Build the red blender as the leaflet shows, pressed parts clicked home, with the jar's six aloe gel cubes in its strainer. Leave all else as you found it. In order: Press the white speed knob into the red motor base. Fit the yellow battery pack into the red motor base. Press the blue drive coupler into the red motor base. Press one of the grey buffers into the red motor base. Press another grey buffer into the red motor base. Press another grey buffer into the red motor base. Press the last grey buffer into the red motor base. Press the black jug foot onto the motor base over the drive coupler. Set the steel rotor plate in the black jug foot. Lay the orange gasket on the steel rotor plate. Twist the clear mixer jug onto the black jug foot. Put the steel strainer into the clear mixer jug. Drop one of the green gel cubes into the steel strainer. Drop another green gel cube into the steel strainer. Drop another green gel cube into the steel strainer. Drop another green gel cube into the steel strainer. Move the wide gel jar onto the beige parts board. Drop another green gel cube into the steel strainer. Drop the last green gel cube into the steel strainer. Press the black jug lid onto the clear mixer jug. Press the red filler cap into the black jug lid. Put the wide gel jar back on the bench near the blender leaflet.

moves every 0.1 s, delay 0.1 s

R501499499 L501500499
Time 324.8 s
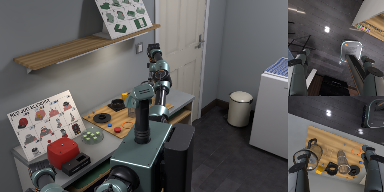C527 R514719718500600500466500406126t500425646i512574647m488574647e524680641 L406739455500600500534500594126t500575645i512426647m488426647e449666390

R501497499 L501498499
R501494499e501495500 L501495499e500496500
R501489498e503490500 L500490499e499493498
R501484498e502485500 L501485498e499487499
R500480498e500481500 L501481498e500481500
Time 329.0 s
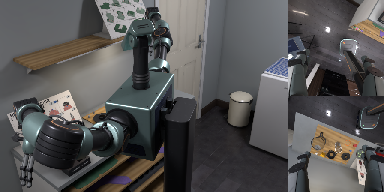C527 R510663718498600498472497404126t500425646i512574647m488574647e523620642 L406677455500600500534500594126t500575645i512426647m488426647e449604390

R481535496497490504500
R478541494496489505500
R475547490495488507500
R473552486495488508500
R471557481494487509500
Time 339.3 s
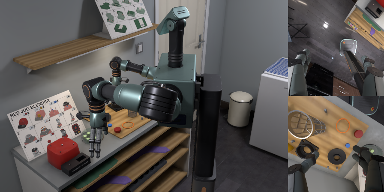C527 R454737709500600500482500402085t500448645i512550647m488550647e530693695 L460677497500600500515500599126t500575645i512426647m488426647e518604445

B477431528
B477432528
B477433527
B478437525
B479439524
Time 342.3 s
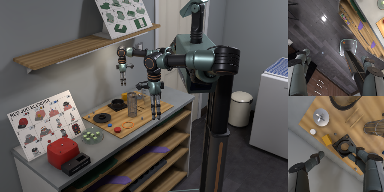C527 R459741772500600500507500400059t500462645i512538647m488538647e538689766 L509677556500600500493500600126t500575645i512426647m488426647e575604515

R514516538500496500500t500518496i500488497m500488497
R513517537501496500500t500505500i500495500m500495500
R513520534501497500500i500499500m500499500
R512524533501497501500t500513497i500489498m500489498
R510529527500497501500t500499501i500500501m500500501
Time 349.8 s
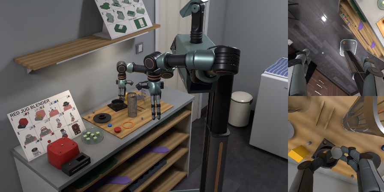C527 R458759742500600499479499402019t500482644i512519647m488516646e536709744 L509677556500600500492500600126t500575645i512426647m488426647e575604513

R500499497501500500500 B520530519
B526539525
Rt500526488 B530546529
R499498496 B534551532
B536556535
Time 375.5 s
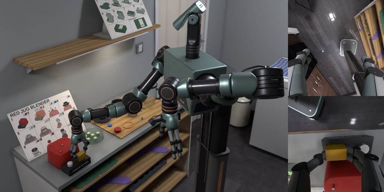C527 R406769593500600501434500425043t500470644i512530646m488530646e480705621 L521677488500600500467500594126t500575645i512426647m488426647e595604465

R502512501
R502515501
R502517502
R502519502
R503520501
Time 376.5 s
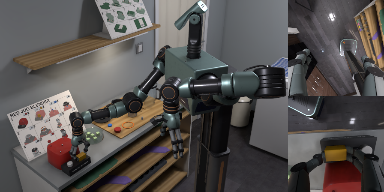C527 R406772593498600500434499424043t500469644i512529646m488529645e479705621 L522677488500600500466500594126t500575645i512426647m488426647e595604465

R502510502t500534486i500472491m500473491
R503504502t500513497i500490498m500490498
R503503502501500498500t500499500i500501500m500501500
R503502502t500498500i500502500m500502500
R503495502t500498500i500503500m500503500
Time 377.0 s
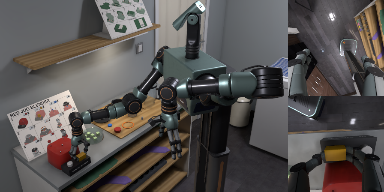C527 R406772593500600500435500424047t500467644i512531646m488531646e480706621 L520677488500600500467500594126t500575645i512426647m488426647e595604465

R502487502t500497500i500503500m500503500
R502488502
Rt500499500
R501499501i500502500m500502500
hold
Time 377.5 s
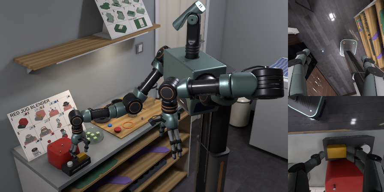C527 R407769593500600501434501424053t500465644i512535646m488535646e481706621 L520677488500600500466500594126t500575645i512426647m488426647e595604465

R500497501t500503502i500497501m500497501
R501488502i500496501m500496501
R502476505t500503502
R506466515t500504500i500495500m500495500
R510464527t500501500i500499500m500499500
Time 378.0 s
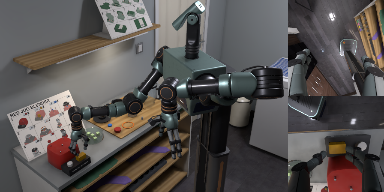C527 R407760595500600501435501424046t500468646i512531647m488531647e482707623 L520677488500600500466500594126t500575645i512426647m488426647e595604465

R514473541t500505499i500496500m500497500
R517487550t500502500m500497500
R518496555500499499500t500503500m500498500
R518499556t500500501i500499500m500499500
R518500554
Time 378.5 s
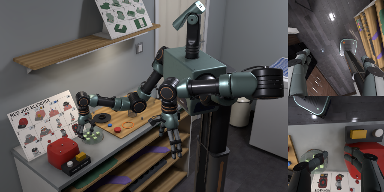C527 R415753621500600501435501424039t500472645i512527647m488528646e489715644 L520677488500600500467500594126t500575645i512426647m488426647e595604465

R519500554
R519500554
R519500554499499500500t500500499
R519503554
R519506554
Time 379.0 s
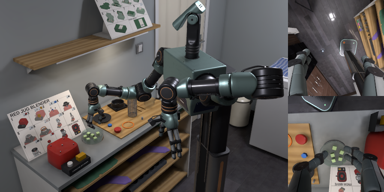C527 R424753646500600500436500423039t500471646i512527647m488528646e496713670 L520677488500600500467500594126t500575645i512426647m488426647e595604465

R518512552
R518517550
R517522548
R516525546500499500500
R515526543
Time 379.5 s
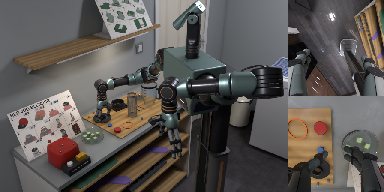C527 R433764676501600500436500423039t500471645i512527647m488528646e507694701 L520677488500600500467500594126t500575645i512426647m488426647e595604465

R514524537
R511519529
R508513520
R504506510
hold
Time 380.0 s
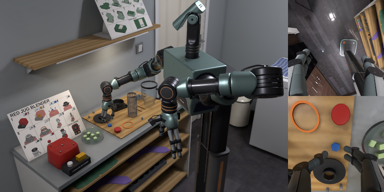C527 R437773689501600500437500422039t500471645i512527647m488528646e511689706 L520677488500600500467500594126t500575645i512426647m488426647e595604465

hold
hold
hold
R502499500
hold
hold
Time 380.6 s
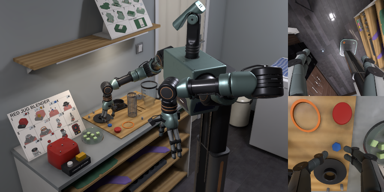C527 R438773689501600500437500423039t500471645i512527647m488528646e511689706 L520677488500600500466500594126t500575645i512426647m488426647e595604465

hold
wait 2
R501508499
R501517498500500501500
R502521498
R501518499
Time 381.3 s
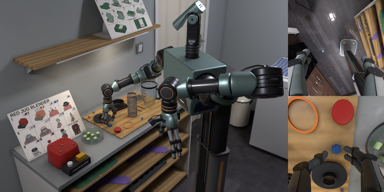C527 R438779689500600500437500423039t500471645i512527647m488528646e512694703 L520677488500600500467500594126t500575645i512426647m488426647e595604465

R501510500
R501503500
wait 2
Rt500503500i500496500m500496500
Rt500504500i500495500m500495500
Rt500504500i500495500
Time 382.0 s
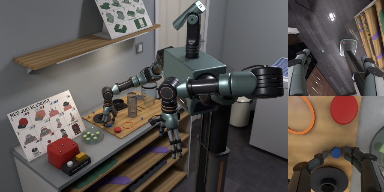C527 R438782689500600500437500423038t500472645i512527647m488527646e512697701 L520677488500600500466500594126t500575645i512426647m488426647e595604465

Rt500504500i500495500m500495500
Rt500504500i500495500m500495500
Rt500504500i500495500m500495500
Rt500504500i500495500m500495500
Rt500504500i500495500m500495500
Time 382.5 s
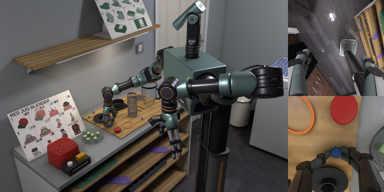C527 R438782688500600500437500423024t500478645i512519647m488519646e512697701 L520677488500600500466500594126t500575645i512426647m488426647e595604465

Rt500499500i500500499m500495500
Rt500503499i500498499m500499499
Rt500506498i500495498m500497498
Ri500496499m500498499
R501498500t500505498
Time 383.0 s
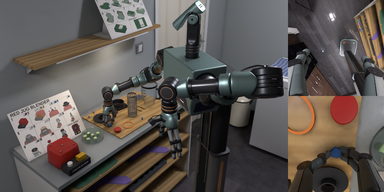C527 R438782689500600500437500423021t500479645i512518646m488517646e512697701 L520677488500600500467500594126t500575645i512426647m488426647e595604465

R500489499
R499479495t500504499
R495472483500501500500m500497499
R491470469500502500500
R487476459500502500500t500505499
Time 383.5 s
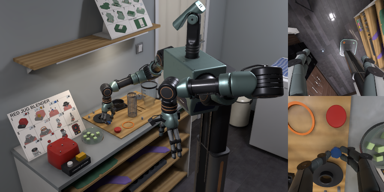C527 R435772682500600500436500423022t500479645i512518646m488518646e510694702 L520677488500600500466500594126t500575645i512426647m488426647e595604465

R485482453500502500500
R484487450500503500500m500497499
R485489452501503500500i500496499
R486490454500503500500t500505498m500496499
R488491460500502500500
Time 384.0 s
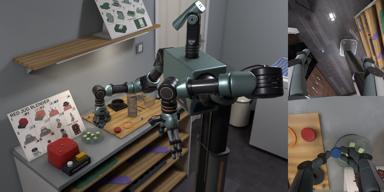C527 R427764656500600500432500427021t500479645i512518646m488518646e503710681 L520677488500600500466500594126t500575645i512426647m488426647e595604465

R491494471500501500500i500495499
R494496480500501500500
R498498490
Rt500506498
hold
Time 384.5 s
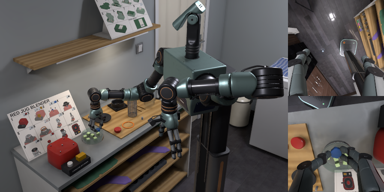C527 R424763646500600501431500428021t500479645i512518647m488517646e499714671 L520677488500600500466500594126t500575645i512426647m488426647e595604465

hold
hold
hold
B504499500
B515495500
B530489501
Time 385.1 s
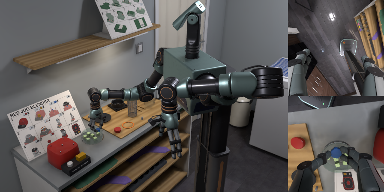C527 R424763646500600501431500428021t500480645i512518647m488517646e497714671 L520677488500600500467500594126t500575645i512426647m488426647e593604465

B543484501
B549481501
B550481501
B543484501
B532488501
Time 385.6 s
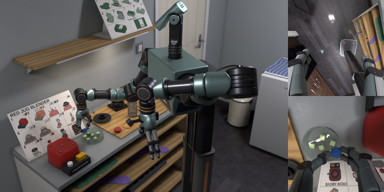C527 R400763646500600500431500428021t500480645i512518647m488517646e476714671 L497678488501600500466500594126t500575645i512426647m488426647e572604466

B515494501
hold
hold
hold
hold
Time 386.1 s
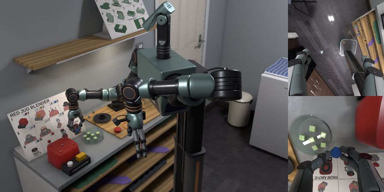C527 R393763646500600500431500427021t500480645i512518647m488517646e467714672 L489677489500600500466500594126t500575645i512426647m488426647e565605465

hold
hold
hold
hold
hold
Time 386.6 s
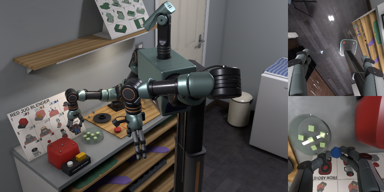C527 R391763646500600500431501427021t500480645i512518647m488517646e467714671 L488678488501600500466500594126t500575645i512426647m488426647e564604466

hold
R497492491500501500500
R492485480
R488477467500502500500
R486474457500503500500
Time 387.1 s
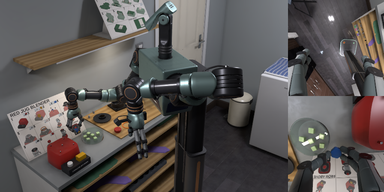C527 R391760642500600500431500428021t500480645i512518647m488517646e465714667 L489677488500600500466500594126t500575645i512426647m488426647e564604466

R485476450500503500500
R485485449500503500500
R485495450500504501500
R485503455500503501500
R488506465499502500500
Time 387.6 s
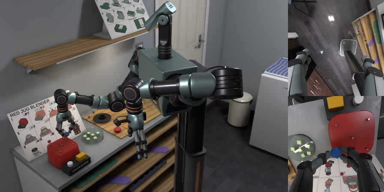C527 R382751617500600500426500432021t500480645i512518647m488517646e455714641 L489677488500600500466500594126t500575645i512426647m488426647e564604466

R493505478499502500500
R497502490
R500500498500500501500
hold
hold
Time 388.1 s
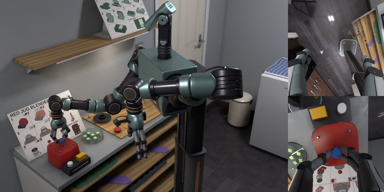C527 R379753605500600500425500434021t500480645i512518647m488517646e453711631 L489677488500600500466500594126t500575645i512426647m488426647e564604466

hold
hold
R500500502
R500500502
hold
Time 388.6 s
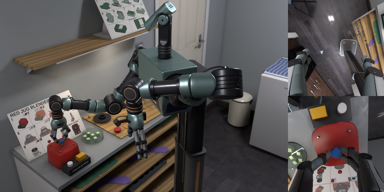C527 R379754606500600500425500434021t500480645i512518647m488517646e453711631 L489677488500600500466500594126t500575645i512426647m488426647e564604466

hold
hold
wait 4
R501505500500502500500
R501510498500504500500
R501513499
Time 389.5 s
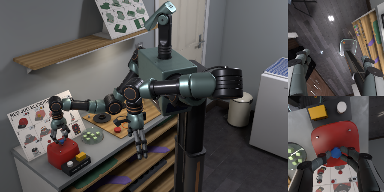C527 R379755605500600500423500436021t500480645i512518647m488517646e453711631 L489677488500600500466500594126t500575645i512426647m488426647e564604466

R501512500
R501507501
hold
hold
Rt500504499i500496499m500497499
Rt500501500i500499500m500499500
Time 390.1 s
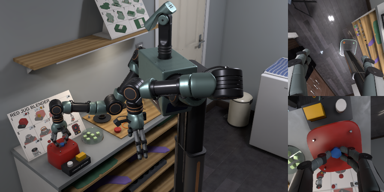C527 R379759605500600500422500437021t500480645i512518647m488517646e453712630 L489677488500600500466500594126t500575645i512426647m488426647e564604466

Rt500499500i500501500m500501500
Rt500498500i500502500m500502500
Rt500497500i500504500m500504500
Rt500496500i500505500m500505500
Rt500495500i500507500m500507500
Rt500497500
hold
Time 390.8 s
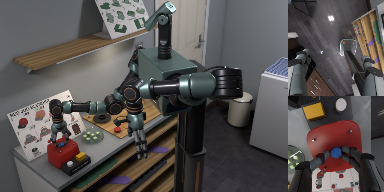C527 R379759605500600500422500437032t500474645i512523647m488523647e453712630 L489677488500600500466500594126t500575645i512426647m488426647e564604466

hold
R501498501
R501493501
R501489502
R501491502
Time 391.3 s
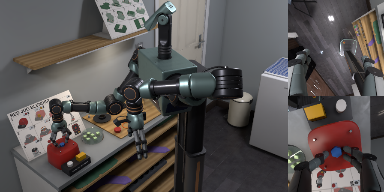C527 R379758605500600500422500437036t500473645i512527647m488526647e453712630 L489677488500600500466500594126t500575645i512426647m488426647e564604466

R501495501
hold
hold
Rt500504500i500495500m500496500
Rt500512500i500487500m500488500
Rt500510497i500491497m500492498
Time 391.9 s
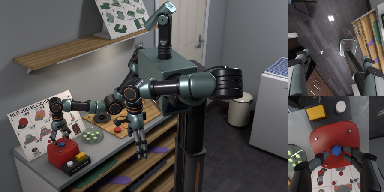C527 R379756605500600500422500437032t500475645i512525647m488524647e453712630 L489677488500600500466500594126t500575645i512426647m488426647e564604466

Rt500502500i500497499m500498500
Rt500502500i500498500m500497500
Rt500516494i500487496m500487496
Rt500501501i500499501m500498501
Rt500507498i500494498m500494498
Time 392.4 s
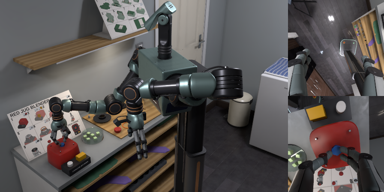C527 R379756605500600500422500437005t500490642i512512644m488512645e453712630 L489677488500600500466500594126t500575645i512426647m488426647e564604466

R501501501t500517492i500486494m500485494
R501504501t500504499i500497499m500496499
R501506501t500491504i500506503m500506503
R501506501
R501508501t500490504i500508504m500509504
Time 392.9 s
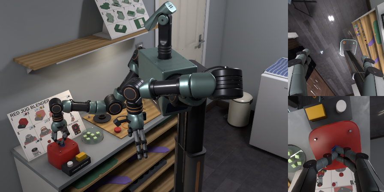C527 R379757605500600500422500437000t500494642i512507643m488506643e453712630 L489677488500600500466500594126t500575645i512426647m488426647e564604466

R501511501t500490504i500508504m500509504
R501514502t500489505i500509504m500510504
R501517502t500488505i500510504m500511504
R501519502t500487506i500512505m500513505
R501519502t500485506i500513505m500514505
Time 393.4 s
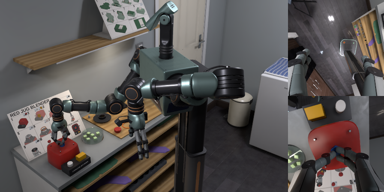C527 R379757605498600500422499437000t500491642i512508644m488508644e453711630 L490677488500600500466500594126t500575645i512426647m488426647e564604466

Rt500484506i500514505m500515505
Rt500482507i500516506m500516506
Rt500481507i500517506m500517506
R501517502t500475507i500522506m500522506
R501508502t500474506i500524505m500524505
R503497505500502498500t500472506i500524505m500524505
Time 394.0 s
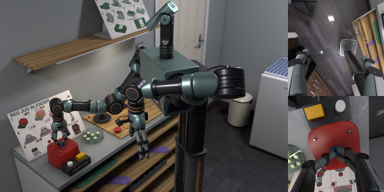C527 R378757605498600500423498437003t500490643i512510645m488510645e453711630 L490677488500600500466500594126t500575645i512426647m488426647e564603466

R513493521500507498500t500475505i500509501m500505500
R521487538499511501500t500503499i500492498m500491498
R529493548500511502500t500514497i500488497m500488497
R531498553500509503500t500515497i500490498m500491498
R528503553501505503500t500509498
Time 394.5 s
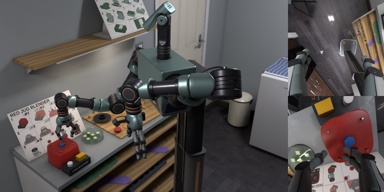C527 R385755618499600500415499447034t500472648i512523648m488523648e459717643 L488677488500600500466500594126t500575645i512426647m488426647e564604466

R524506552501503502500
R523508552
R523508551501501500500i500499500
R524508552501501498500
R526509553500502497500
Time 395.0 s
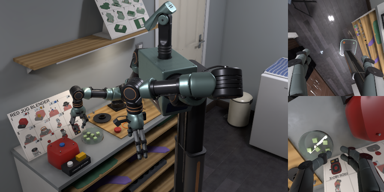C527 R398758645495600502412496452021t500480646i512519647m488519647e473713677 L489677488500600500466500594126t500575645i512426647m488426647e564604466

R525510553499502497500
R523512553499501496500
R519512552499500496500
R514512553499499497500
R506512556499496498500
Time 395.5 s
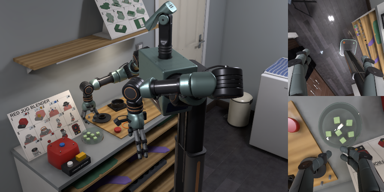C527 R410764673501600501411502454021t500481646i512518647m488519647e479688707 L489677488500600500466500594126t500575645i512426647m488426647e564604466

R497511556499494499500
R487510555499492501500
R480508553500492501500
R478507547500493501500
R479506543500494501500
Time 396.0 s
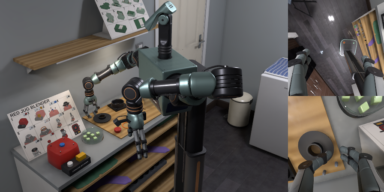C527 R406770702503600499417502445021t500481646i512518647m488519647e476678712 L489677488500600500466500594126t500575645i512426647m488426647e564604466

R483505533501496501500
R489503522
R495501510501499500500
hold
hold
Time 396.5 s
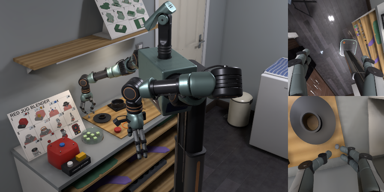C527 R398772718502600499420501440021t500481646i512518647m488519647e470686705 L489677488500600500466500594126t500575645i512426647m488426647e564604466

R502499499
hold
hold
R501499499
R501499498
